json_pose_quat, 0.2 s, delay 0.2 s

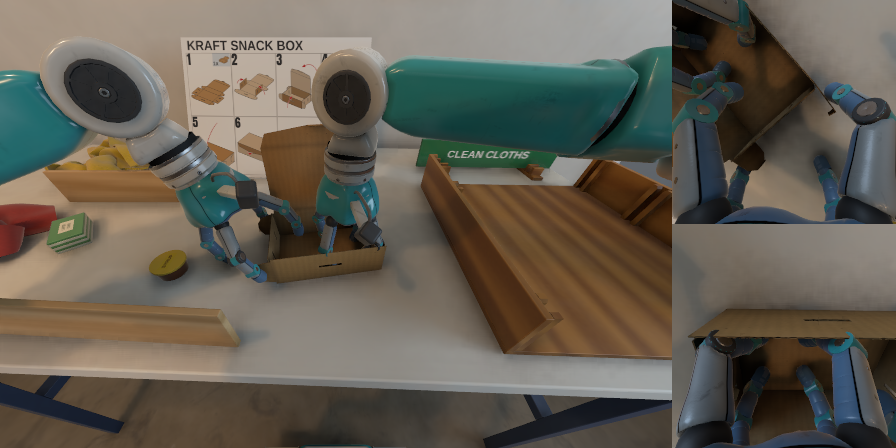R 408 -13 814, 0 2 -100, 56 83 2, 42, tips 0 -29 123, 27 0 123, 0 27 123, -30 0 123. L 394 108 834, 6 -37 -93, -99 -16 0, 99, tips 0 56 123, 56 0 123, 0 -56 123, -56 0 123. Base. Head 0 40. Camera 160 0 1068, 77 0 -64, 0 -100 0
{"right": {"position": [0.408, -0.013, 0.814], "rotation": [0.002, -0.295, -0.956, -0.011], "gripper": 0.042, "thumb": [0.000, -0.029, 0.123], "index": [0.027, 0.000, 0.123], "middle": [0.000, 0.027, 0.123], "ring": [-0.030, 0.000, 0.123]}, "left": {"position": [0.394, 0.108, 0.834], "rotation": [0.125, 0.748, -0.635, 0.146], "gripper": 0.099, "thumb": [0.000, 0.056, 0.123], "index": [0.056, 0.000, 0.123], "middle": [0.000, -0.056, 0.123], "ring": [-0.056, 0.000, 0.123]}, "base": [0.000, 0.000, 0.000], "head": [-0.001, 0.700]}

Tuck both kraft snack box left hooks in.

{"right": {"position": [0.406, -0.015, 0.802], "rotation": [0.007, -0.296, -0.955, -0.016], "thumb": [0.000, -0.030, 0.124], "ring": [-0.023, 0.000, 0.123]}, "left": {"position": [0.395, 0.107, 0.831], "rotation": [0.125, 0.749, -0.635, 0.146], "thumb": [0.000, 0.058, 0.123], "index": [0.044, 0.000, 0.123], "middle": [0.000, -0.052, 0.123], "ring": [-0.044, 0.000, 0.123]}}
